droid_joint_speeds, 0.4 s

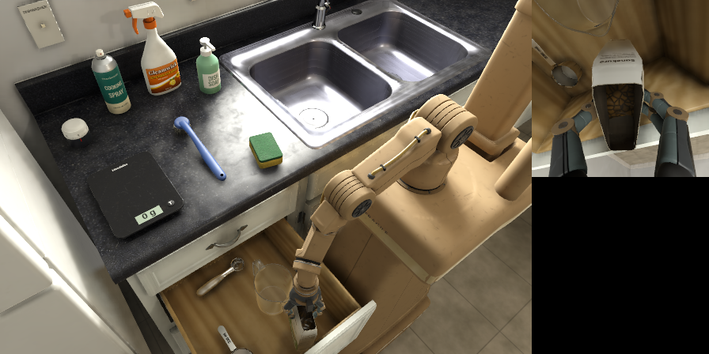R joints 3 102 67 43 14 152, 364 18 226, 6 15 -99, -91 40 0, 42, tips 0 -29 122, 10 28 123, -10 28 123. Torso joints 531. Camera 656 240 1224, -37 -51 -78, -82 58 1

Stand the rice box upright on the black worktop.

[-0.01, 0.02, -0.03, -0.04, 0.01, 0.04, 0.74, 0.000, 0.000, 0.000, 0.000, 0.000, 0.000, 0.000, 0.000, 0.000, 0.090]
